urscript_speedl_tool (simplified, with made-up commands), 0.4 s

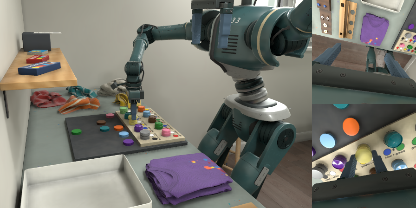R -91 419 1181, 0 100 0, -16 0 99, 40. L 128 51 694, 0 100 0, -36 0 93, 110. Base. Camera 1213, 1 30 96, 100 -2 0

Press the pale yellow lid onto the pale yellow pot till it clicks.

right: speedl(in_tool([0.000, 0.000, 0.040, 0.00, 0.00, 0.00]), a=5)
right: rq_move(187)
left: speedl(in_tool([0.000, 0.000, 0.000, 0.00, 0.00, 0.00]), a=5)
left: rq_move(0)
set_base([0.000, 0.000, 0.000])
